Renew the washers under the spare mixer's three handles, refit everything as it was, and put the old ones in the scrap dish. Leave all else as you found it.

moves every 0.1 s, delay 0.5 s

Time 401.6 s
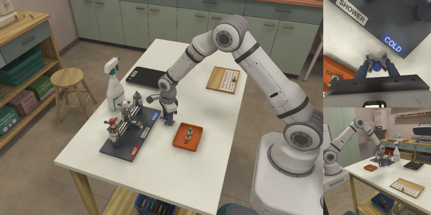C541 R505723478500600500464500593050e554593444

R491458504500499500510
R483456506
R475458509500499500500
R469461512500499500500
R465465513
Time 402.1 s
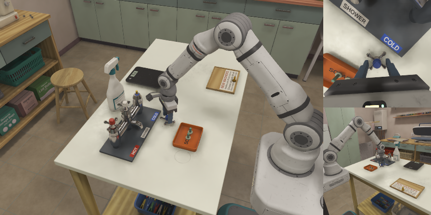C541 R505718478500600500464500593050e556590443

R462468514500499500500
R460471514500498500500
R461472515
R464478514500499500500
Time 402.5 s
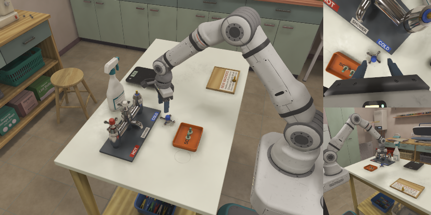C541 R499700480500600500463500593060e559585439

R468486512500499500500
R476497508
R486506505
R495508502500499501500
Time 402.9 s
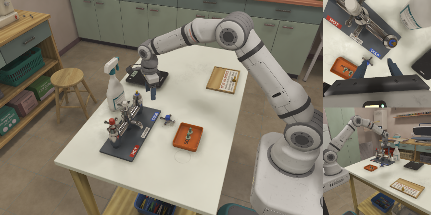C541 R483687486500600500461500592060e555590440

R499505501
R500501500
hold
hold
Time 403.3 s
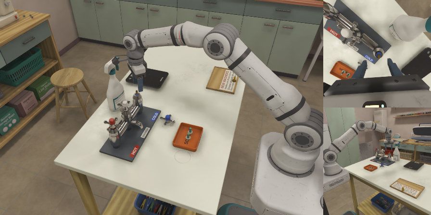C541 R470680491501600500460501592060e547601444

hold
R501507500
R501515500
R501523500501500499500
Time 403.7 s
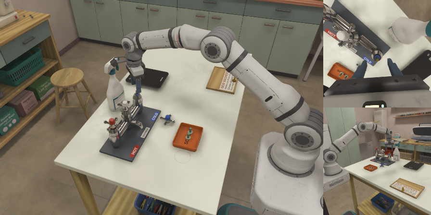C541 R469683492500600500459500591060e546603444

R500526500
R500525500500500500500
R500522500
R501516501
R500512500
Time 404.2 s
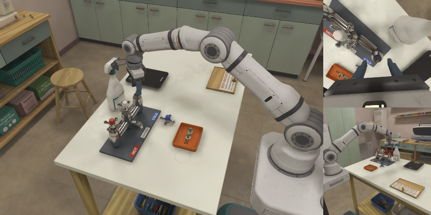C541 R469687492500600500459500591060e545603445

R500506500
hold
hold
R500499500500500500479
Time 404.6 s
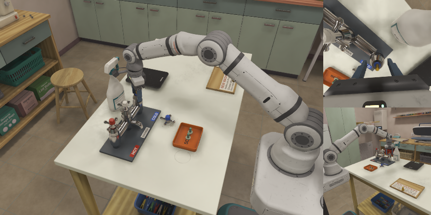C541 R469697492500600500459500591060e543607446

hold
hold
hold
hold
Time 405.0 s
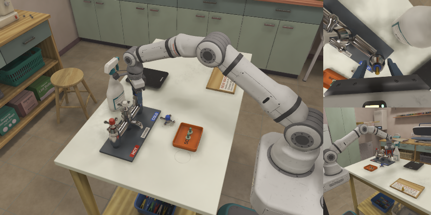C541 R469699492500600500459500591060e543608446

hold
hold
hold
R500490500
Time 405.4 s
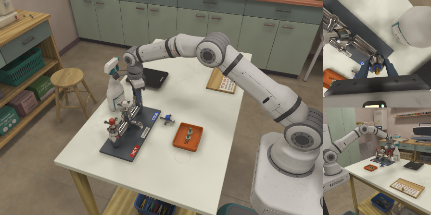C541 R469699492500600500459500591044e543608446

R500481500
R501473499
R501471499
R500468500500501500500
R501469502
R504474510500502500500
R507482518500503500500
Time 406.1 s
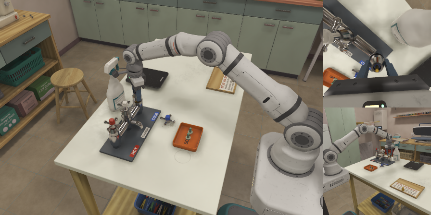C541 R469695492500600500459500591044e543607446

R513499527500504500500
R519516532500504500500
R529529528500504500500
R537533520500505500500
